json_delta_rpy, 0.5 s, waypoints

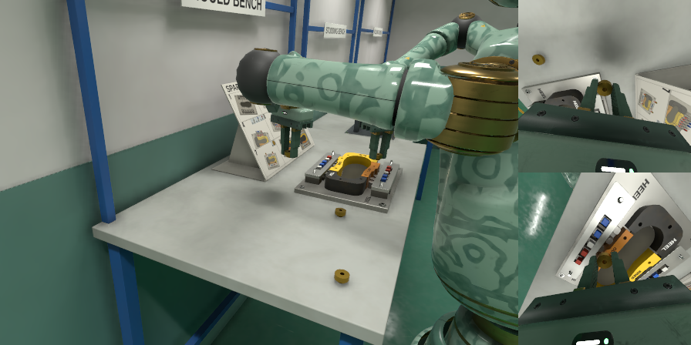R 407 -157 101, 1 1 -100, 36 93 1, 25. L 544 68 121, -1 0 -100, 100 -9 -1, 25. Base. Camera -41 738 409, 67 -64 -37, -68 -73 3

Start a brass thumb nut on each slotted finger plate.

{"right": {"position": {"x": 5.6, "y": -105.8, "z": -6.9}, "rotation": {"roll": -0.5, "pitch": 0.1, "yaw": 33.9}, "grip": 0.00}, "left": {"position": {"x": -20.6, "y": -89.9, "z": -19.7}, "rotation": {"roll": -0.1, "pitch": -0.5, "yaw": 32.7}, "grip": 0.13}, "base": {"forward": 0.0, "left": -0.1, "turn_left": 0.0}}
